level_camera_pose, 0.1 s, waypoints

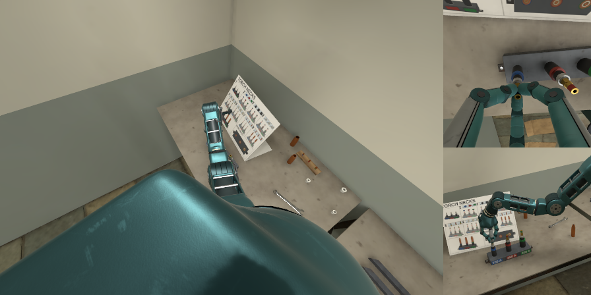R -43 681 521, -2 100 -1, -6 -1 -100, 4, tips 0 -9 152, 9 5 152, -11 6 152. Base. Camera 817, 0 85 53, 100 0 0
R489670380498600499494499400004t500500500i500500500m500500500 B500500500

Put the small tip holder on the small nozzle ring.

R489670380498600496477496403000t499507497i490498495m511493493 B501500500
